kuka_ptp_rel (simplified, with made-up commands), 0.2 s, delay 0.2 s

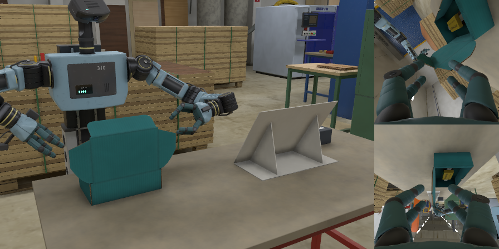R joints 82 63 -81 84 130 -78 -164, 512 -228 1025, -2 72 -70, -100 -2 1, 44, tips 19 -30 131, 19 30 131, -19 30 131, -19 -30 131. L joints 35 50 -24 81 130 -87 -112, 495 202 1036, -4 -97 -25, 57 18 -80, 44, tips 19 30 131, 19 -30 131, -19 -30 131, -19 30 131. Torso joints 698. Base. Camera 1586 -353 1388, -84 46 -28, 48 88 0

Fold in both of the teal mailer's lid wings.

R: PTP_REL {A1 -0.78, A2 -0.30, A3 0.60, A4 -0.02, A5 -0.43, A6 0.22, A7 0.09}
L: PTP_REL {A1 3.52, A2 -0.80, A3 -1.21, A4 -0.77, A5 -4.97, A6 -2.32, A7 -8.64}
L: GRIP(44.6)
